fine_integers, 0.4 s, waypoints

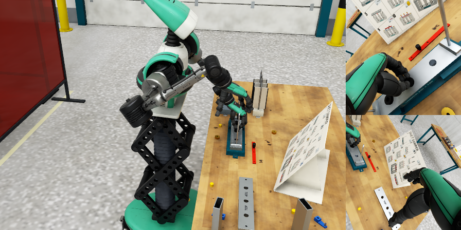R 314 -430 382, -2 0 -100, 82 57 -2, 96, tips 15 -12 123, 21 106 124, 4 106 125, -13 107 122, -28 104 102. L 352 -6 67, 0 0 -100, -99 16 0, 4, tips 15 -37 124, 24 -56 126, 6 -56 125, -10 -41 65, -22 -39 59. Base. Camera 310 -1620 1012, -16 86 -49, 98 18 0
31351,-42960,38166,-14426,-27741,203,9600,1505,-1208,12305,2108,10569,12422,397,10637,12531,-1252,10675,12160,-2814,10442,10219,35167,-640,6725,-20327,23939,33,418,1528,-3705,12445,2400,-5631,12550,642,-5616,12526,-975,-4061,6457,-2162,-3923,5938,0,0,0

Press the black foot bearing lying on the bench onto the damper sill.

31272,-42935,38210,-14579,-27820,275,9600,1492,-1200,12307,2112,10562,12425,393,10631,12533,-1256,10666,12164,-2815,10434,10224,35144,-653,7148,-20355,24035,77,472,1428,-3705,12445,2396,-5651,12522,638,-5741,12494,-976,-4062,6587,-2121,-3899,5922,-18,-15,2
